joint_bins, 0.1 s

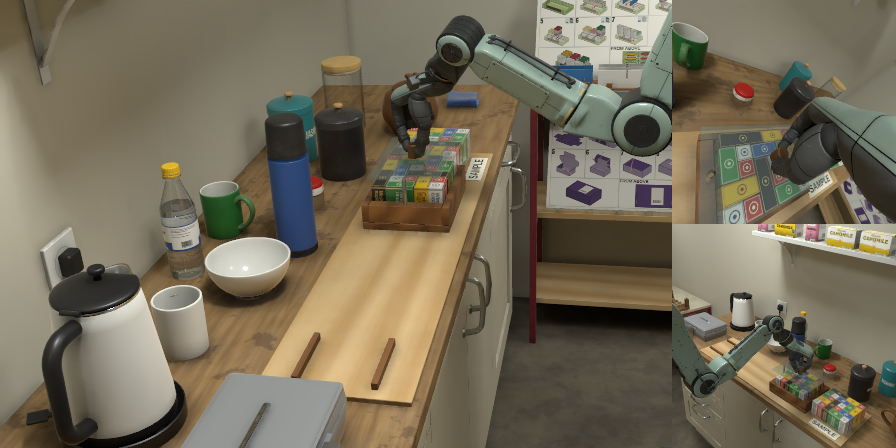R joints 19 13 107 -22 -86 31, 594 -238 144, 2 -3 -100, 58 -81 4, 7, tips 20 37 148, 21 72 150, 8 54 76, -13 52 67. Torso joints 786. Camera 598 1454 776, 9 -90 -42, -99 -5 -9

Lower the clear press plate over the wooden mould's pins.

128 128 127 128 129 128 0 128 128 128 128 128 128 128 128 128 128 128 128 128
